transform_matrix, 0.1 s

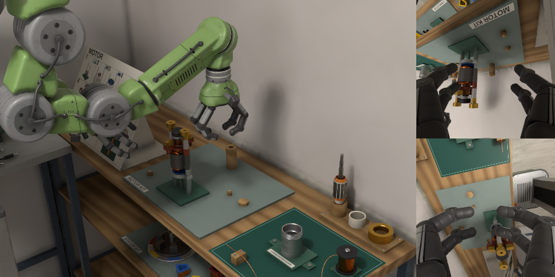R 458 -227 245, 0 1 -100, -99 16 0, 31, tips 18 -24 131, 18 24 131, -18 23 131, -18 -23 130. L 349 56 156, 66 -34 -67, 47 88 1, 92, tips 19 54 147, 18 -54 147, -18 -54 147, -18 54 147. Base. Camera -329 -1300 927, 51 73 -46, 81 -59 -5
right matrix: -0.160 -0.987 -0.001 0.458 -0.987 0.160 0.005 -0.227 -0.005 0.002 -1.000 0.245; gripper: 0.031; thumb: 0.018 -0.024 0.131; index: 0.018 0.024 0.131; middle: -0.018 0.023 0.131; ring: -0.018 -0.023 0.130
left matrix: -0.587 0.473 0.657 0.349 0.327 0.881 -0.343 0.056 -0.741 0.013 -0.672 0.156; gripper: 0.092; thumb: 0.019 0.054 0.147; index: 0.018 -0.054 0.147; middle: -0.018 -0.054 0.147; ring: -0.018 0.054 0.147
base: 0.000 0.000 0.000

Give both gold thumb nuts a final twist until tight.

done
